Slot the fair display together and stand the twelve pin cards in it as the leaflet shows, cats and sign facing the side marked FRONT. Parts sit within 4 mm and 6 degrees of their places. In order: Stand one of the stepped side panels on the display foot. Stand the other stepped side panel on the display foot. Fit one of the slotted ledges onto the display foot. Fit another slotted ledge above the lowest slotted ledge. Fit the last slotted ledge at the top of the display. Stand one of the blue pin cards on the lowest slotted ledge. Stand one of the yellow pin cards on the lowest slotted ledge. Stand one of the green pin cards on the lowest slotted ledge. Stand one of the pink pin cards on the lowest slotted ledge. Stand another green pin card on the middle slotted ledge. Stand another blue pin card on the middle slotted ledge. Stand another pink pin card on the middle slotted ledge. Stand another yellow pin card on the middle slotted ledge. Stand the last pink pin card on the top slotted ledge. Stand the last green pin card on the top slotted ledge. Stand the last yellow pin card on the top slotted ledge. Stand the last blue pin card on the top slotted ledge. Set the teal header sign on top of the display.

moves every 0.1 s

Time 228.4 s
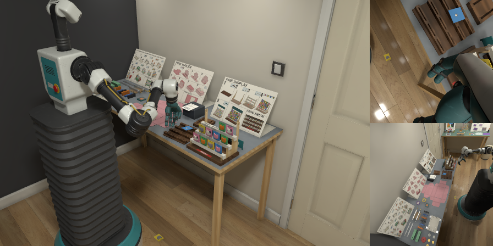C528 R480698622485589457528546584079t515500625i524596626m506593626r490541566l479539559e449658551

R488560492502506499500t500488498i500510498
R487560492501506499500t500495499
R486560493500505500500
R485559494499503500500
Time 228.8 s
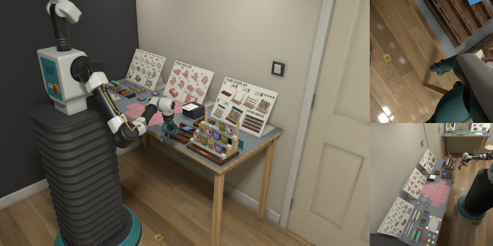C528 R475722619482590459535544582096t515488623i524604625m506606626r490541566l479539559e432673552

R485560494499502500500
R485560495499502500500
R486560496498502500500
R486561498498502500500
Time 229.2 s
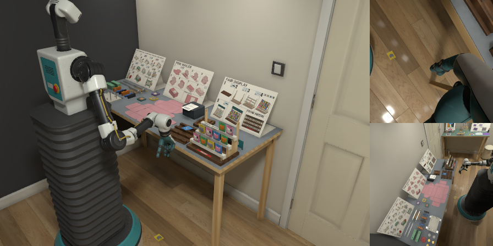C528 R469745616480589458537546580096t515488623i524604625m506606626r490541566l479539559e416685560

R488561500
R490561502500501499500
R492561505
R493561508
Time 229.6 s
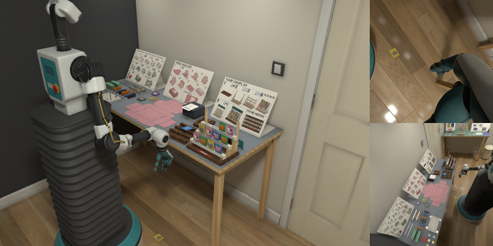C528 R465770616479588458538547579096t515488623i524604625m506606626r490541566l479539559e408692571

R494560509
R495557509
R497552509
R498541507
